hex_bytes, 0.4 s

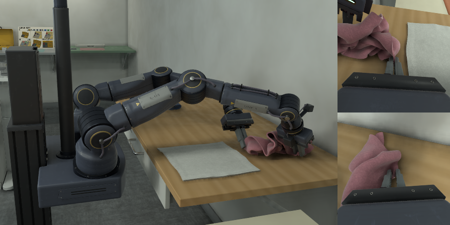R 477 466 1146, 41 82 40, 63 6 -77, 12. L 292 463 1190, 23 71 -67, -94 0 -33, 3. Base. Camera 1354, 1 28 96, 100 -3 0

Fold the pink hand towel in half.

8058037FF7F27F57F1F218098018047F98027FEF32800800800
